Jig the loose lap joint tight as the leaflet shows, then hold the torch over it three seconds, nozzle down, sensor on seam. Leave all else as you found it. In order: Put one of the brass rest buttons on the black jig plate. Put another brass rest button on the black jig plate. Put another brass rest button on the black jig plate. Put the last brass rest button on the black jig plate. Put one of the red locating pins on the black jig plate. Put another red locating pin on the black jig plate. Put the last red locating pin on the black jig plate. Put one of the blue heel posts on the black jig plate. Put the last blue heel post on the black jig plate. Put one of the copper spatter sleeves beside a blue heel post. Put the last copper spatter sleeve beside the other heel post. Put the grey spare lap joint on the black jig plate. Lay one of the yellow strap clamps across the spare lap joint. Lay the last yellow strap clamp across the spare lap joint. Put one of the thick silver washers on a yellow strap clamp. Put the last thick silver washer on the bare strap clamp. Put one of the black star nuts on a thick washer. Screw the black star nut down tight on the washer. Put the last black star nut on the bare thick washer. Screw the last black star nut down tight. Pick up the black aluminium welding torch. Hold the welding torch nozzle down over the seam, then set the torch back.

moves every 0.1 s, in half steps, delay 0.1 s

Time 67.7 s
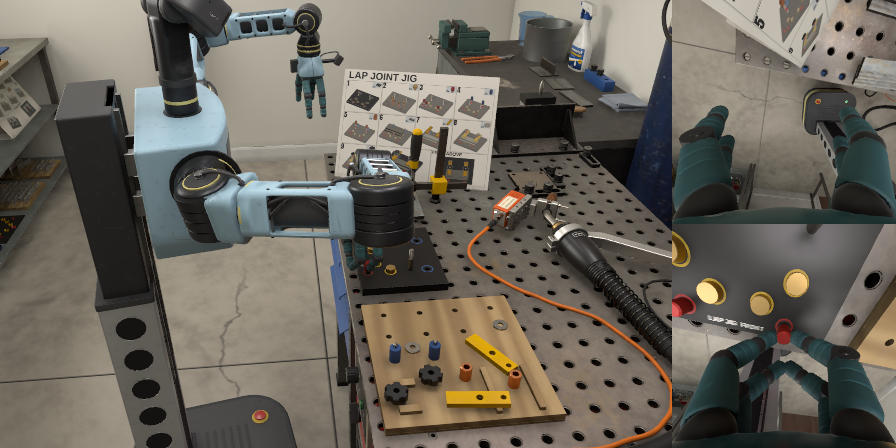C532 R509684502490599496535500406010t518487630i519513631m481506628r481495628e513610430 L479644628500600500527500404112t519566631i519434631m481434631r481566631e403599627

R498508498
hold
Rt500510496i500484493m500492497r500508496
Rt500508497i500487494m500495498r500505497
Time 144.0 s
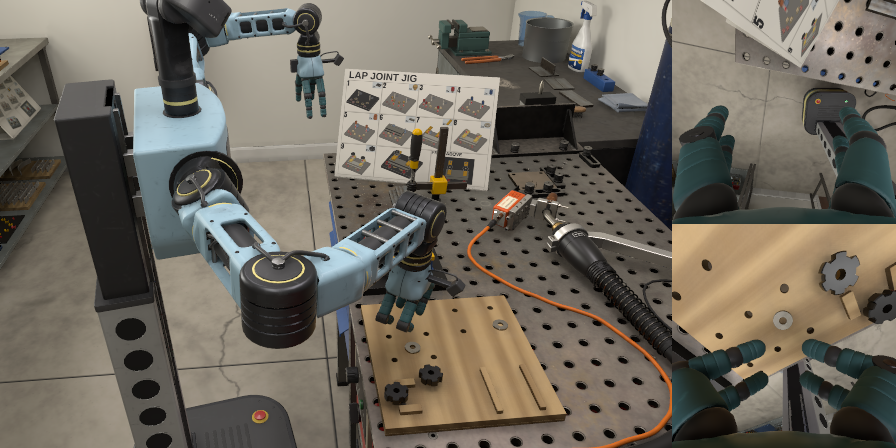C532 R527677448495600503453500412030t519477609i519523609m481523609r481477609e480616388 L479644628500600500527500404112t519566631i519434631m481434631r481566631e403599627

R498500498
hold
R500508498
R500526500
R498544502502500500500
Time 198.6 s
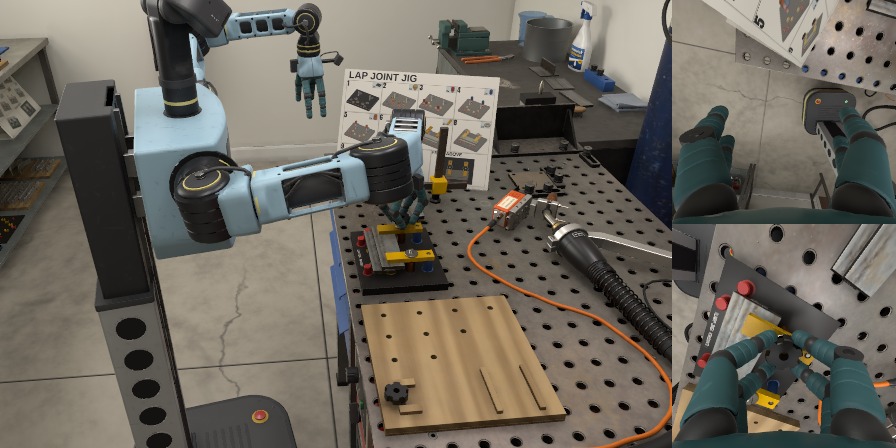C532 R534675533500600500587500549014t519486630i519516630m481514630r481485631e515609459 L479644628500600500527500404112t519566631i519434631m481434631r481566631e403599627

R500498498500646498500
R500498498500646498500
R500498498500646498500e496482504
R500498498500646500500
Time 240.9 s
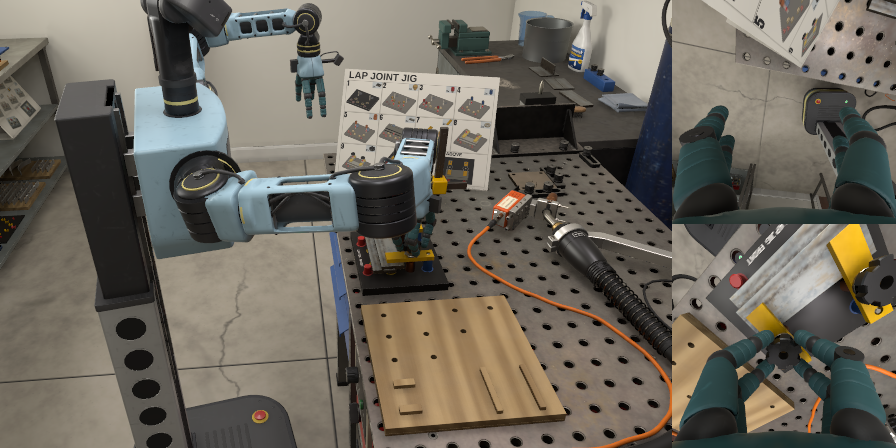C532 R536674506500600500552500585019t518482632i519518632m481518631r481482631e514607433 L479644628500600500527500404112t519566631i519434631m481434631r481566631e403599627

Rt500510495i500484492m500485493r500515493
R500498498t500509496i500486494m500488495r500513495
Rt500509497i500485494m500489496r500514495
Rt500510496i500483493m500488495r500516493
R500496498502526500500t499511496i500482492m500487495r500517493
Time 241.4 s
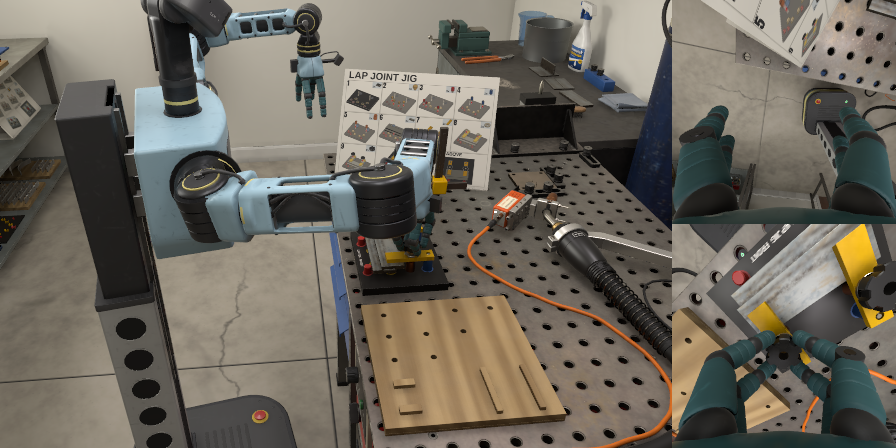C532 R536674506500600500550500587016t519484630i519516630m481515629r481484630e514608433 L479644628500600500527500404112t519566631i519434631m481434631r481566631e403599627

R500498498500572500500e498490500
R500498498500614500500
R500496498500638500500
R500496498500646498500
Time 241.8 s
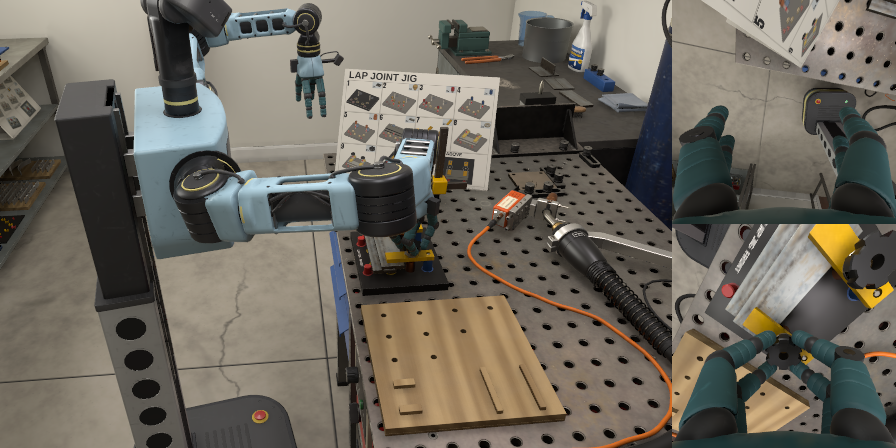C532 R536674506499600500575500566015t519484629i519516630m481514629r481484630e514607433 L479644628500600500527500404112t519566631i519434631m481434631r481566631e403599627

R500496498500648498500e498486504
R500496498500648498500
R500498498500648500500
R500498498500650500500
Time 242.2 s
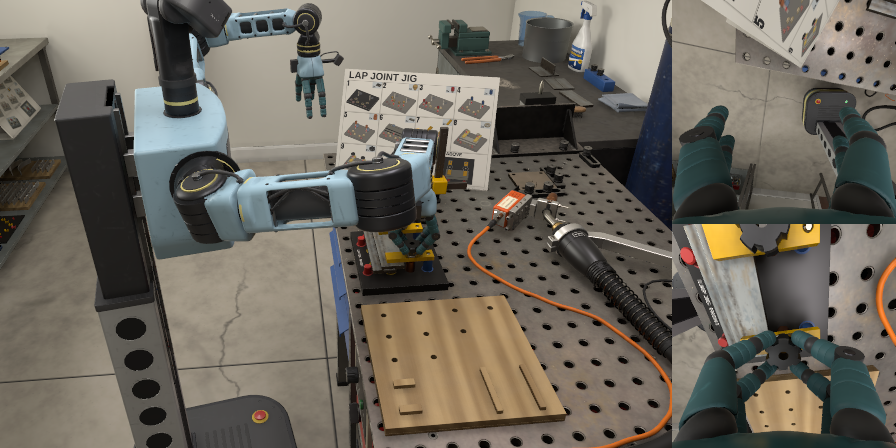C532 R536674505500600500599500487015t519484629i519516630m481514629r481484630e514605434 L479644628500600500527500404112t519566631i519434631m481434631r481566631e403599627

R500496498500650498500e498486504
R500496498500650498500
R500498498500648498500
R502498498500648500500e498482508
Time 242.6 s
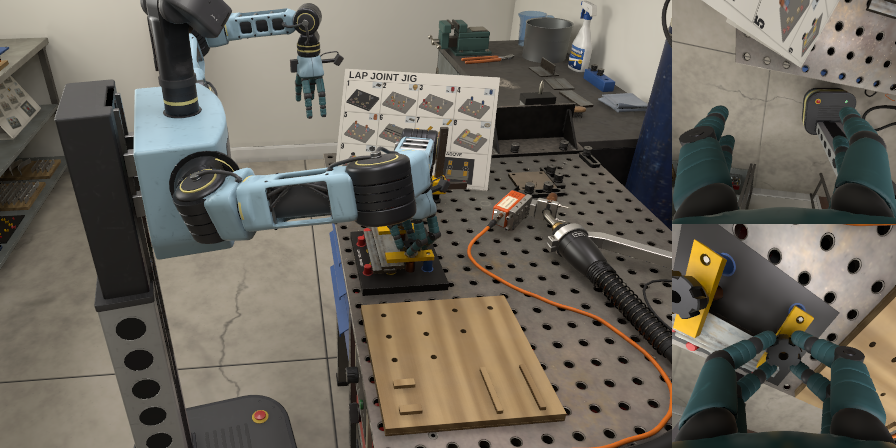C532 R536675505500600500553500415015t519484629i519516630m481514629r481484630e513603434 L479644628500600500527500404112t519566631i519434631m481434631r481566631e403599627

R502496498500650500500
R502496498500650500500
R502498498500650498500
R502498498500650498500
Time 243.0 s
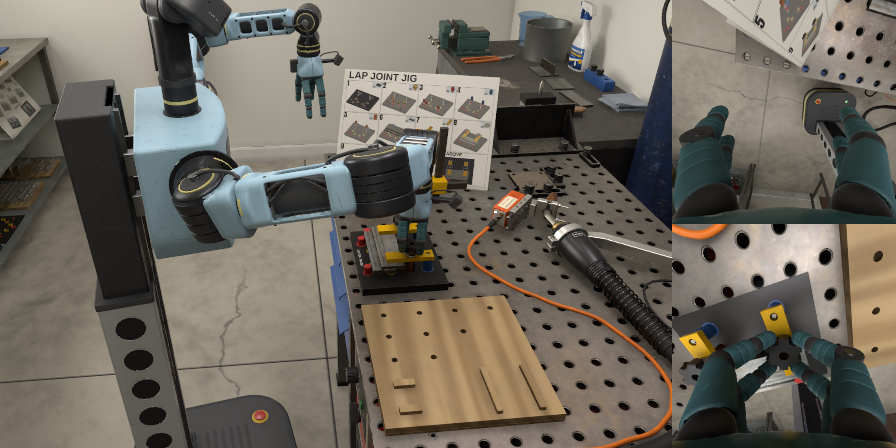C532 R536675506499600500470500405015t519485629i519516630m481515629r481484630e513601435 L479644628500600500527500404112t519566631i519434631m481434631r481566631e403599627

R502498498500650500500e496480510
R502496498500648500500
R500496498500648500500
R500496496498648500500
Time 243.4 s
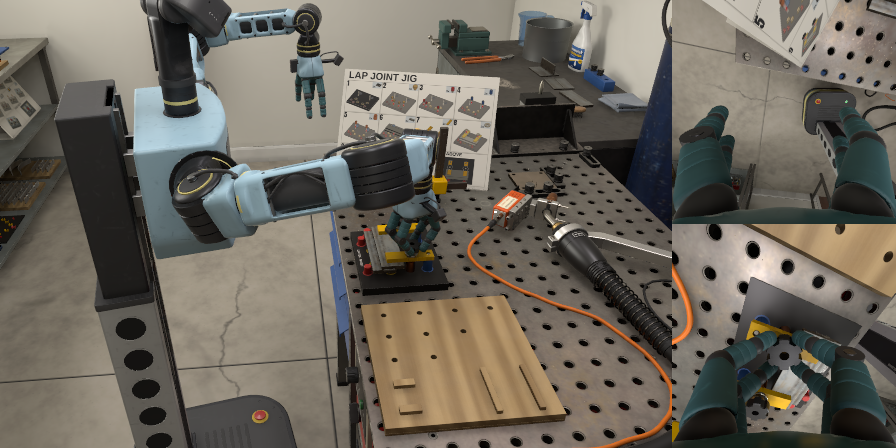C532 R536675506500600501408500462015t519485629i519516630m481515629r481485630e512598436 L479644628500600500527500404112t519566631i519434631m481434631r481566631e403599627

R500498496500650500500
R500498496500650500500t500509497i500481492m500486494e493476514
R500498498500650500500
R500496498500650500500
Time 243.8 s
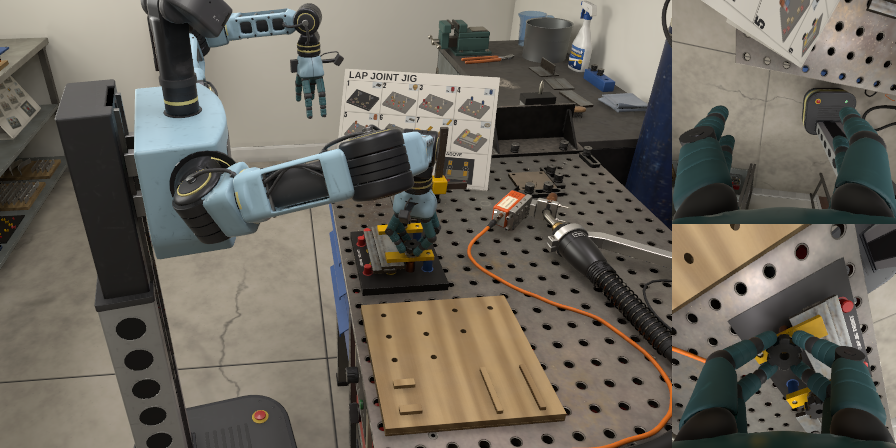C532 R536675506500600500411500546015t519485629i519516630m481515629r481485630e511595437 L479644628500600500527500404112t519566631i519434631m481434631r481566631e403599627

R500498498500648500500
R500496498500626500500t500504498i500491496m500493497r500508496
R500496498500590500500t499500500i500501500m500501500r500501500
R500496498500550500500t500498500i500502500m500502500r500498500
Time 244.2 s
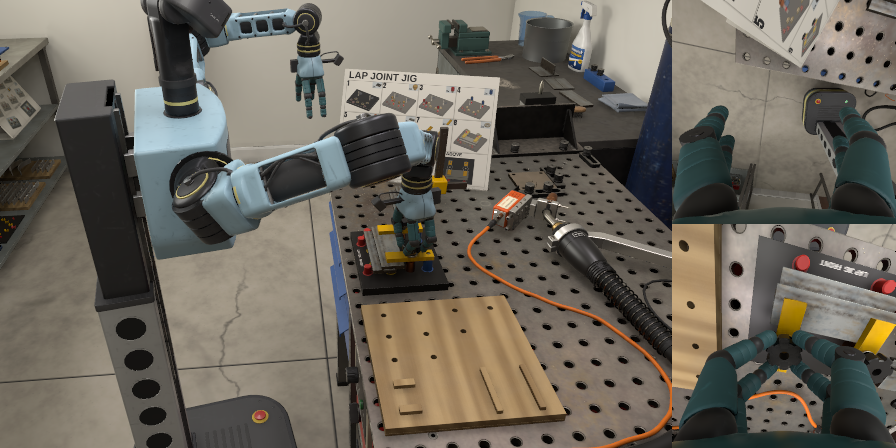C532 R536675506500600500476500597015t519485630i519516630m481515629r481485630e510591439 L479644628500600500527500404112t519566631i519434631m481434631r481566631e403599627

R500498498500522500500t500496500i500504500m500504500r500496500
Rt500492500i500508500m500508500r500491500
Rt500491501i500509501m500509501r500490501
Rt499492501i500506501r500493501
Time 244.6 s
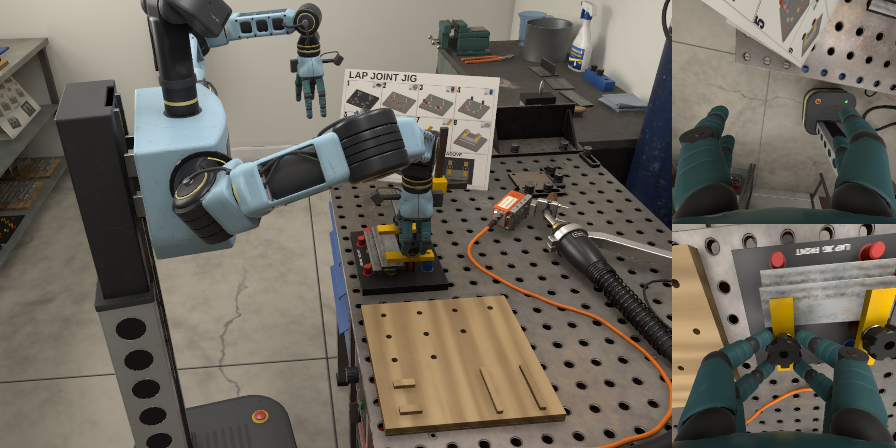C532 R537674506500600500498500600025t519479630i519521630m481519630r481480630e510590440 L479644628500600500527500404112t519566631i519434631m481434631r481566631e403599627

Rt499497501m500504501
hold
hold
R498498496500492500500
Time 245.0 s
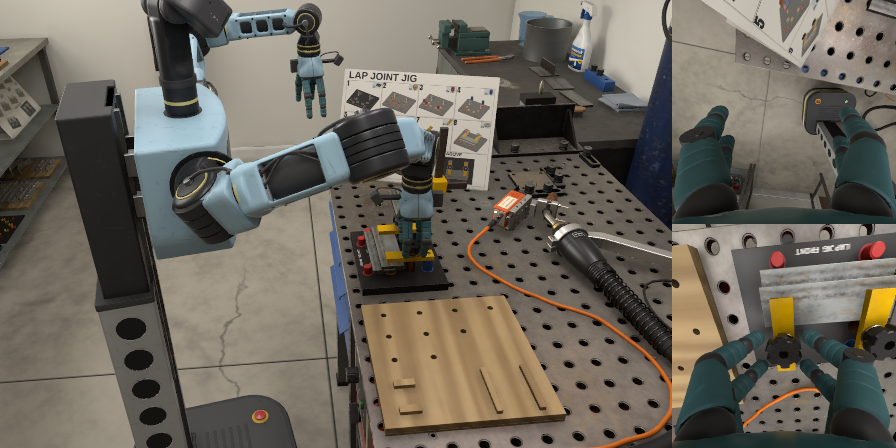C532 R537675506500600500498500600038t518473631i519527631m481526631r481474631e510590440 L479644628500600500527500404112t519566631i519434631m481434631r481566631e403599627

R498498496500452500500m500501500
R498498498500406500500
R498500498500372500500
R498500498500358500500e508522490
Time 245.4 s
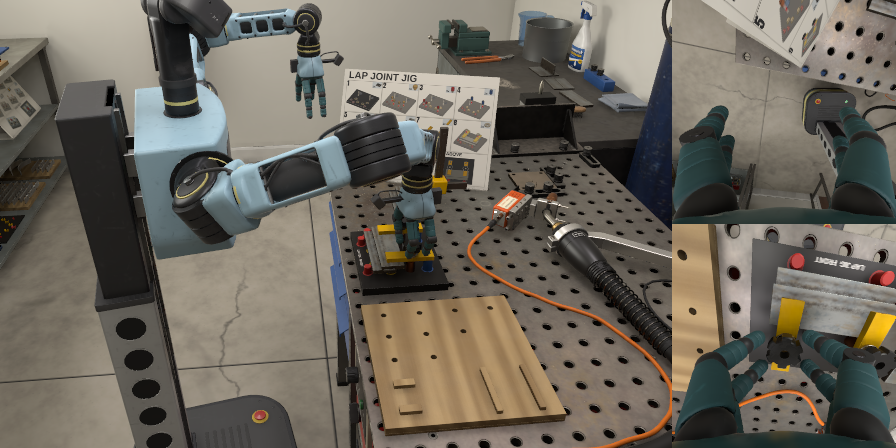C532 R536674506500600500465500594037t518473631i519527631m481527631r481474631e510591439 L479644628500600500527500404112t519566631i519434631m481434631r481566631e403599627

R498500498500354500500
R498500498500354500500
R498500498500354500500
R500500498502352500500e504518492
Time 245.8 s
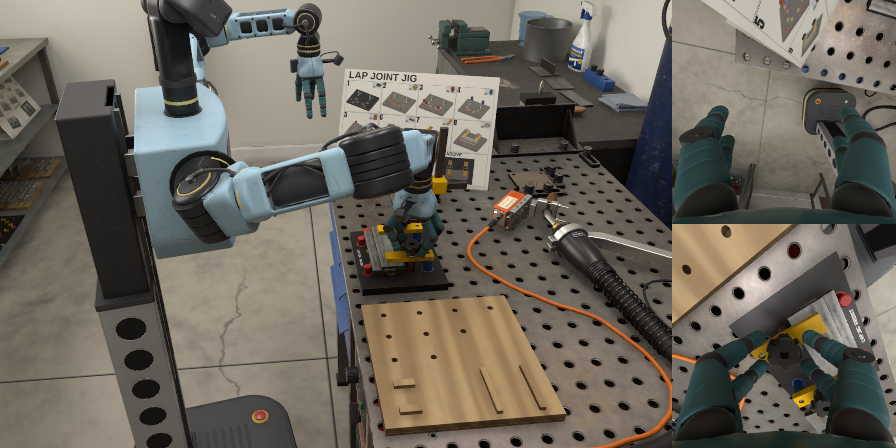C532 R536674506500600500406500535037t518473631i519527631m481527631r481474631e511595437 L479644628500600500527500404112t519566631i519434631m481434631r481566631e403599627

R498500496502352500500
R498498498502352500500
R498498498500354500500
R500498498500354498500
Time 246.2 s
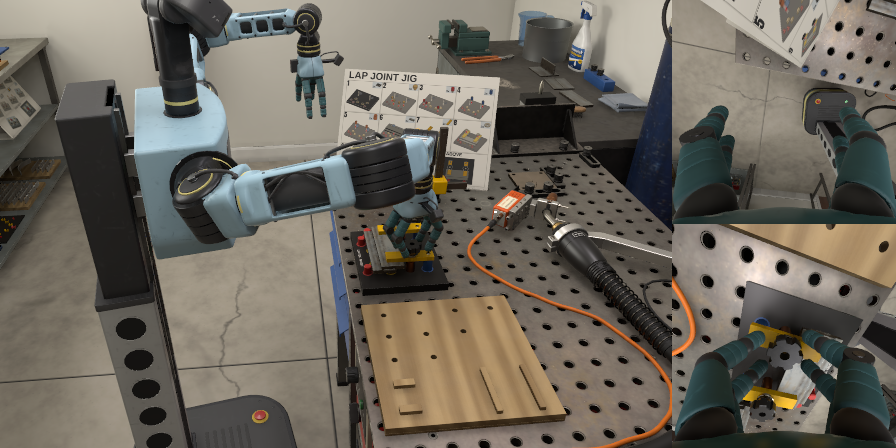C532 R536674506499600500413500450037t518473631i519527631m481527631r481473631e512598436 L479644628500600500527500404112t519566631i519434631m481434631r481566631e403599627

R498500498500352498500e504514498
R498500498500352500500
R498500498500352500500
R498500498502354500500
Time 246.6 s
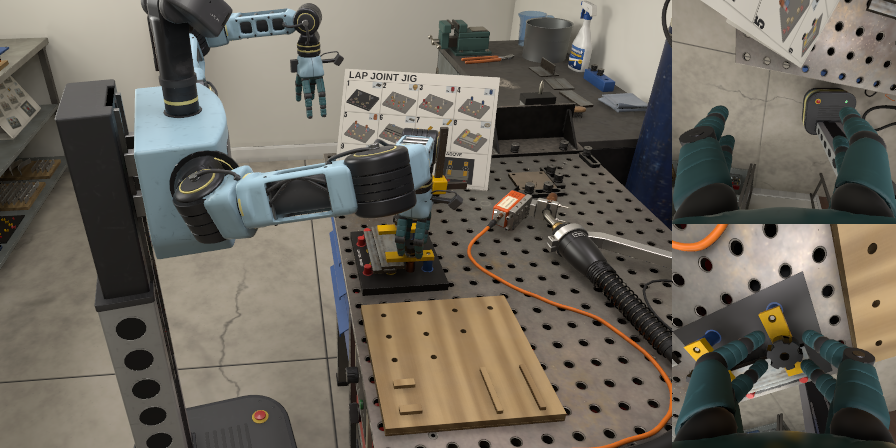C532 R536674506500600500482500402037t518473631i519527631m481527631r481473631e513601435 L479644628500600500527500404112t519566631i519434631m481434631r481566631e403599627

R498498496502354500500e502512496
R498498496502354500500
R498498496500352500500
R498500498500352500500
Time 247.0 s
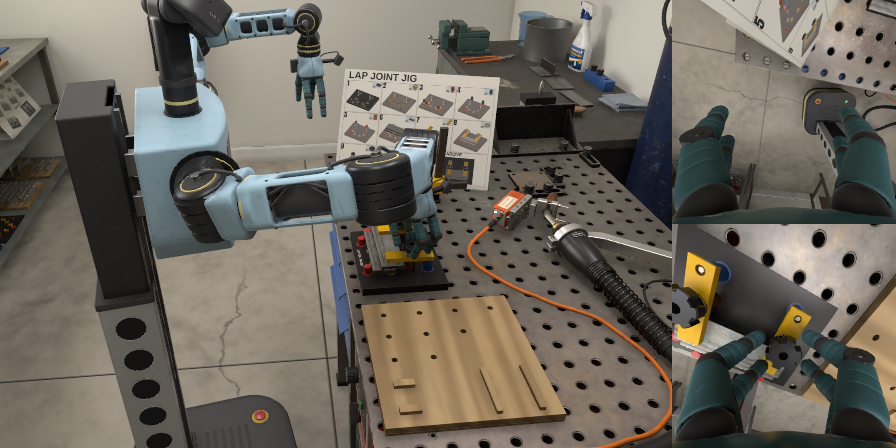C532 R536674506500600500564500423037t518473631i519527631m481527631r481473631e513603434 L479644628500600500527500404112t519566631i519434631m481434631r481566631e403599627

R500500498500352500500e502510500
R500500498502354500500
R500498498502354500500
R498500498500352500500
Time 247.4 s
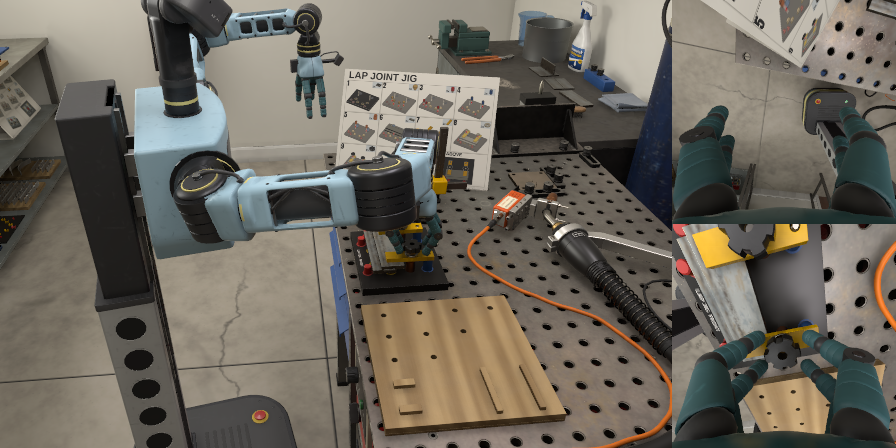C532 R537674506500600500600500499037t518473631i519527631m481527631r481473631e514605434 L479644628500600500527500404112t519566631i519434631m481434631r481566631e403599627

R498500498500352500500e502510500
R498500498500360500500t500506500i500494500m500495500r500505500
R498500498500392500500t500512500i500488500m500489500r500511500
R498500498500432500500t500512500i500488500m500489500r500511500
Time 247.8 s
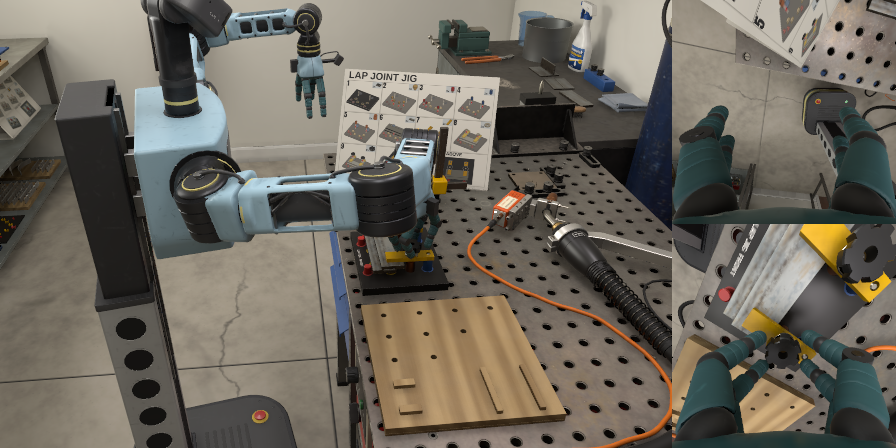C532 R536674506500600500567500574031t518476631i519524631m481525631r481476631e514607433 L479644628500600500527500404112t519566631i519434631m481434631r481566631e403599627

R498498498500466500500t500505500i500495500m500494500r500504500
Rt500498499m500499500r500499500
Rt500507497i500490496m500493497r500509497
Rt500513495i500482492m500484493r500518493
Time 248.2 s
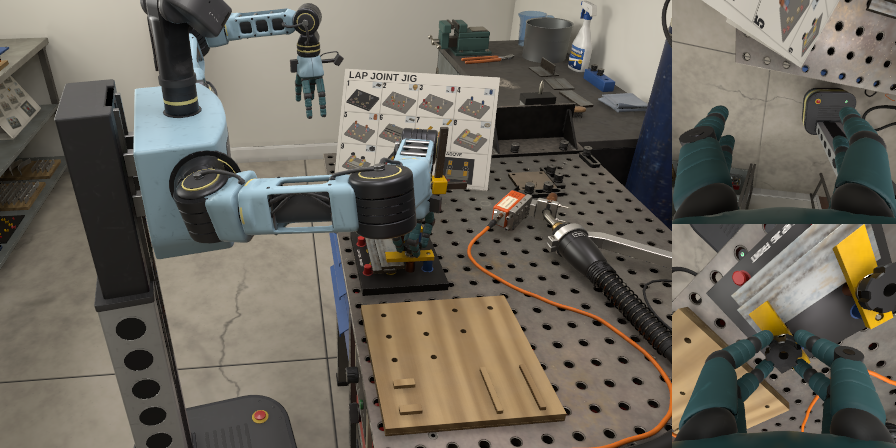C532 R536674506500600500549500587021t518481631i519518632m481518631r481480631e514608433 L479644628500600500527500404112t519566631i519434631m481434631r481566631e403599627

Rt500518493i500476489m500478490r500524490
R500498496t500515494m500481492
hold
Ri500478490
R500498498500506500500
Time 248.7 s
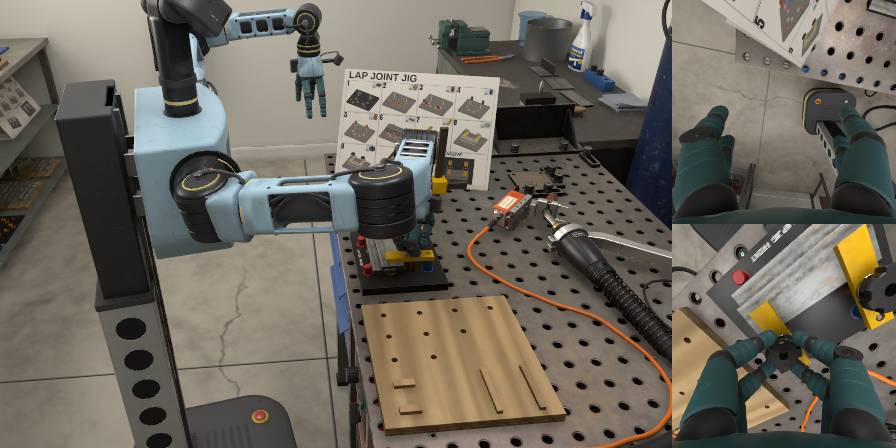C532 R536675506500600500549500587014t519485630i519516631m481514629r481484630e514608433 L479644628500600500527500404112t519566631i519434631m481434631r481566631e403599627

R500498498500544500500
R500498498500590500500e498490500
R500498498500626500500
R500498498500642500500
